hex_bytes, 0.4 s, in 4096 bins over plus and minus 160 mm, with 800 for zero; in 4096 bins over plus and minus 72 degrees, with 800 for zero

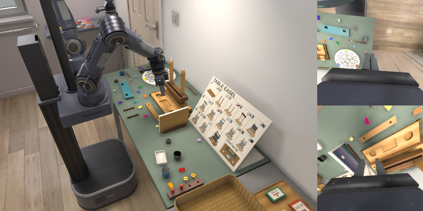R -2 739 1064, 15 99 -5, 1 5 100, 31. L -333 580 1598, 0 100 0, -41 0 91, 2. Base. Camera 911, -2 62 79, 100 4 0

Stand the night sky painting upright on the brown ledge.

6123B988779A8AE5FAB7D7FC7FD800800800800F25800800800
